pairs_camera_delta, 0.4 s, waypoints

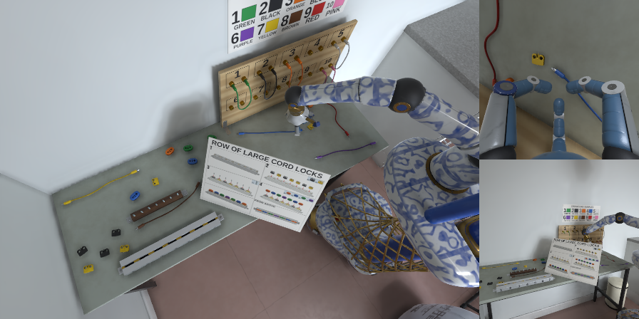R 265 -154 1124, 27 27 92, -90 42 14, 25, tips 0 -21 133, 18 10 132, -18 10 133. Base. Camera 1016, 4 -41 -91

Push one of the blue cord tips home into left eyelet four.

position x=+8 y=+6 z=+23 rotation rx=+1.6 ry=+7.2 rz=-1.2 grip=-1 thumb thumb_x=+0 thumb_y=+0 thumb_z=+0 index index_x=+0 index_y=+0 index_z=+0 middle middle_x=+0 middle_y=+0 middle_z=-1 | base forward=+0 left=+0 turn_left=+0.0
